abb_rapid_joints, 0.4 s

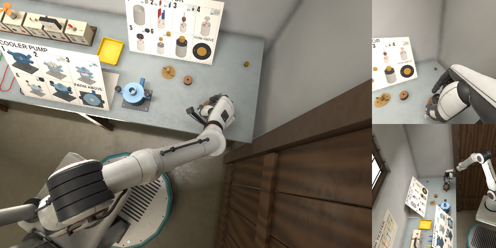R joints 34 26 112 -89 -38 120, 650 -180 150, 18 49 -85, 93 -36 -1, 20, tips 21 37 177, 21 95 178, 9 62 106, -14 57 94, -30 55 85. Torso joints 575. Camera 349 -258 1114, 18 11 -98, 53 -85 1
MoveAbsJ [33.5,26.3,112.0,-89.4,-37.9,119.7], vmax, fine, tool0;
g_MoveTo 20.1;
Set_thumb [21.0,37.1,176.9];
Set_index [21.2,95.4,178.3];
Set_middle [9.1,61.5,105.6];
Set_ring [-14.1,57.0,94.2];
Set_little [-30.1,55.3,84.8];
Set_torso [575.4];

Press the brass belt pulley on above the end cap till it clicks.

MoveAbsJ [27.7,30.0,112.6,-58.6,-24.1,102.9], vmax, fine, tool0;
g_MoveTo 19.9;
Set_thumb [20.8,37.2,176.9];
Set_index [20.8,95.2,178.3];
Set_middle [8.7,61.8,106.2];
Set_ring [-15.0,57.0,93.9];
Set_little [-30.0,55.5,84.1];
